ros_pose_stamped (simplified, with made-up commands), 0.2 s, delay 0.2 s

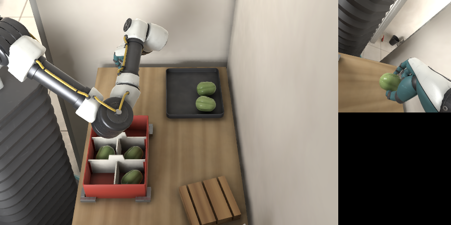R 363 -288 148, 9 8 -99, -4 100 8, 30, tips 15 15 124, 15 75 126, 6 45 63, -10 42 56, -22 42 51. Base. Camera -505 -972 1140, 57 34 -74, 50 -86 0
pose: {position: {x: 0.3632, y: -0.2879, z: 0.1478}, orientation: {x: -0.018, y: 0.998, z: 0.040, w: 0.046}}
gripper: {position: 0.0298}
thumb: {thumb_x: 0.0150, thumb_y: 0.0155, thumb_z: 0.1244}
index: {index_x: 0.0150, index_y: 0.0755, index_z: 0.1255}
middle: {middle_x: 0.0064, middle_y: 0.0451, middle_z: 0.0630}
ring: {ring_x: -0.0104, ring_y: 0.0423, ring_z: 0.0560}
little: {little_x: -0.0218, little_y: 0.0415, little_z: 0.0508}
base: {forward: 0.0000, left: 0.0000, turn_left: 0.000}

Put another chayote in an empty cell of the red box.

pose: {position: {x: 0.3605, y: -0.2910, z: 0.1482}, orientation: {x: -0.018, y: 0.998, z: 0.041, w: 0.046}}
gripper: {position: 0.0148}
thumb: {thumb_x: 0.0154, thumb_y: 0.0294, thumb_z: 0.1226}
index: {index_x: 0.0163, index_y: 0.0621, index_z: 0.1234}
middle: {middle_x: 0.0065, middle_y: 0.0444, middle_z: 0.0626}
ring: {ring_x: -0.0106, ring_y: 0.0426, ring_z: 0.0558}
little: {little_x: -0.0212, little_y: 0.0411, little_z: 0.0510}
base: {forward: -0.0423, left: -0.0281, turn_left: -0.153}
